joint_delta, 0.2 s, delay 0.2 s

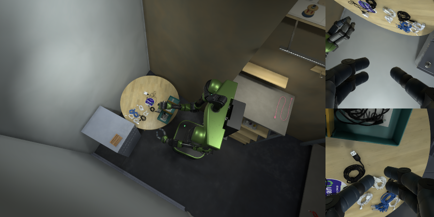R joints -21 5 96 -28 -90 -77, 536 -73 140, 24 30 -92, -23 94 25, 14, tips 0 -16 146, 12 15 146, -12 15 146. L joints 9 -37 113 25 -7 -107, 422 175 198, 81 -55 -18, 48 81 -34, 30, tips 0 24 146, 12 -23 146, -12 -23 147. Torso joints 483. Base. Camera 245 548 1984, 13 -34 -93, -93 -38 1

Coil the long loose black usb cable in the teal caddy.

R443505448396512344501t500500500i500500500m500501500 L500500500500500500499t500500500i500499500m500500500 B500500500
